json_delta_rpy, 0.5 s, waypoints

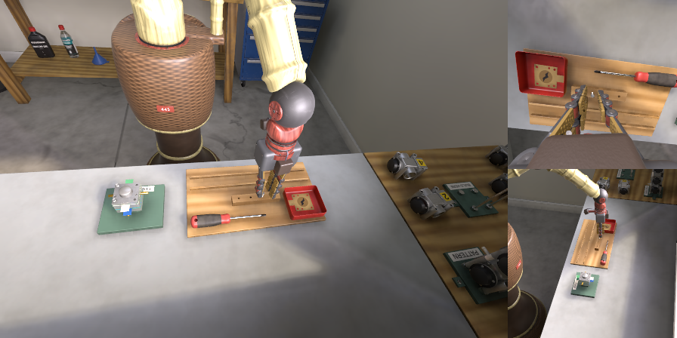R 610 315 74, 0 0 -100, 24 -97 0, 21. Camera 952 172 601, -61 17 -77, 12 98 13

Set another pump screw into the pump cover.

{"arm": {"position": {"x": 1.2, "y": -0.2, "z": -12.9}, "rotation": {"roll": 0.1, "pitch": 0.5, "yaw": 0.0}}}
